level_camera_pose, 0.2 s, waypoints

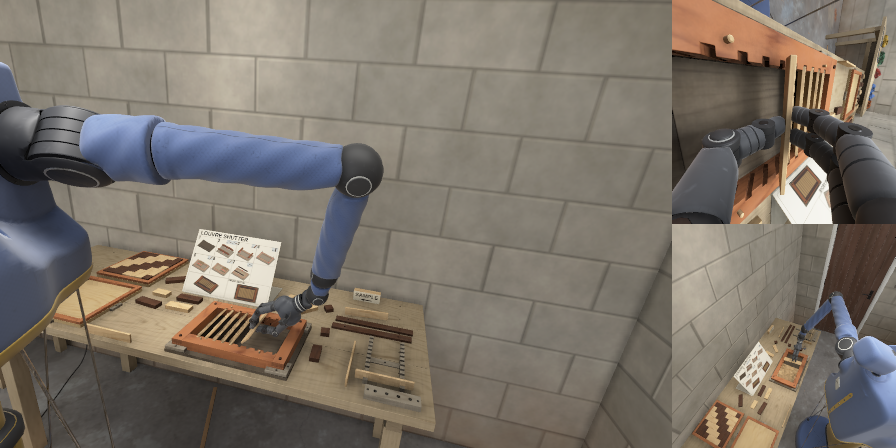R -216 707 960, -77 63 10, -62 -77 14, 1, tips 0 -8 175, 15 16 177, -15 16 177. Base. Camera 790, 3 29 96, 100 -9 0
R446677490423563510438423514001t500500500i500500500m500500500 B500500500

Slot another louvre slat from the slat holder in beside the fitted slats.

R445679490423562511440422517000t500512494i500488495m500487495
